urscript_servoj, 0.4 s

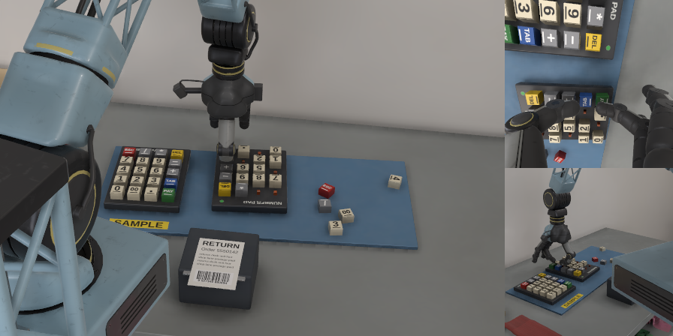R joints -2 49 4 103 -5 27 -14, 725 62 56, 3 1 -100, 92 39 3, 25, tips 0 -27 158, 30 100 174, 0 21 161, -30 100 174. Torso joints 581. Camera -520 -524 998, 75 32 -58, 41 -91 3
servoj([-0.0393, 0.8512, 0.0647, 1.7956, -0.0872, 0.4713, -0.2417])
rq_move(214)
set_thumb([0.000, -0.027, 0.158])
set_index([0.030, 0.100, 0.174])
set_middle([0.000, 0.021, 0.161])
set_ring([-0.030, 0.100, 0.174])
set_torso([0.581])

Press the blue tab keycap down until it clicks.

servoj([-0.0281, 0.8696, 0.0790, 1.7924, -0.0817, 0.3903, -0.2492])
rq_move(216)
set_thumb([0.000, -0.025, 0.158])
set_index([0.030, 0.123, 0.158])
set_middle([0.000, 0.022, 0.160])
set_ring([-0.030, 0.122, 0.158])
